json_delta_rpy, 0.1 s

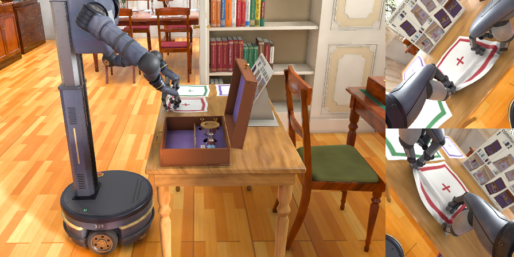R 392 -1 15, 0 0 -100, 94 35 0, 31, tips 15 23 124, 24 70 125, 6 69 125, -10 40 66, -22 39 59. L 397 160 46, 0 0 -100, -94 33 0, 0, tips 15 -39 125, 22 -46 124, 7 -48 126, -10 -43 56, -22 -42 51. Base. Camera 500 -2034 742, 0 92 -39, 100 -1 -2

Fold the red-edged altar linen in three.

{"right": {"position": {"x": 0.0, "y": -0.3, "z": 0.6}, "grip": 0.24, "thumb": {"thumb_x": 0.0, "thumb_y": 1.9, "thumb_z": -0.1}, "index": {"index_x": 0.1, "index_y": -2.0, "index_z": 0.0}, "middle": {"middle_x": 0.0, "middle_y": -1.7, "middle_z": 0.0}}, "left": {"grip": 0.01}}
